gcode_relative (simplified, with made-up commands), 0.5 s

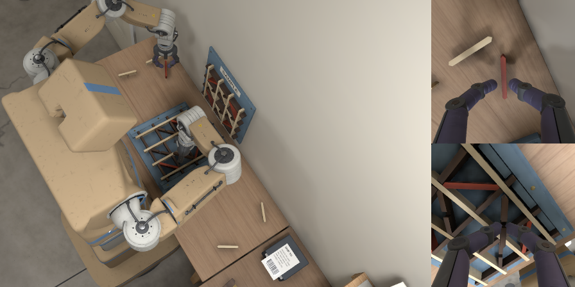R 309 -41 924, -8 3 -100, -72 -69 3, 2, tips 0 -9 145, 0 9 146. L 464 328 903, 0 0 -100, 87 -50 0, 15, tips 0 16 146, 0 -16 147. Base. Camera -19 -474 2444, 28 25 -93, 83 -55 10

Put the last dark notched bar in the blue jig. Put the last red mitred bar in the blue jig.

T1 G91 G1 X1.2 Y0.0 Z-5.3 A-0.7 B0.6 C0.0 S0.0
T2 G91 G1 X0.3 Y-0.5 Z-5.2
